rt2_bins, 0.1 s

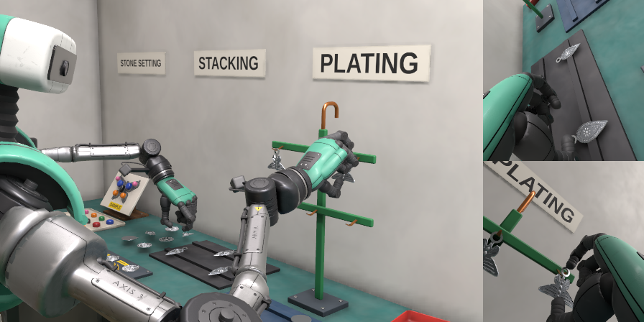R 666 -105 307, 91 20 -36, 36 6 93, 26, tips 17 19 107, 17 75 108, 7 45 63, -10 43 56, -22 41 51. L 522 410 73, 6 2 -100, -40 92 -1, 23, tips 17 -21 106, 17 -73 107, 6 -44 74, -10 -40 66, -21 -39 60. Base. Camera 28 -947 497, 44 88 -17, 90 -45 0

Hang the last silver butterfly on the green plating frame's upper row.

0 131 129 127 130 126 129 226 128 128 128 128 128 128 128 128 128 128 128 128 128 128 128 128 128 128 128 128 128 194 128 128 128 128 128 128 128 128 128 128 128 128 128 128 128 128 128 128
